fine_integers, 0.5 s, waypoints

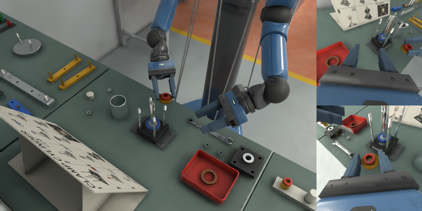R 436 12 926, 63 63 -46, 71 -70 0, 47. L 495 190 968, 63 -63 -45, -71 -71 0, 52. Base. Camera 977 389 1599, -54 -41 -74, -59 80 -1
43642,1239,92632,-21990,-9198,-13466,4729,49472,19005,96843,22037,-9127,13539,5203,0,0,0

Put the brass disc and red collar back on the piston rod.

47410,2865,103332,-21972,-9172,-13506,3731,49494,19071,96799,22040,-9127,13538,5203,-10,-17,-4
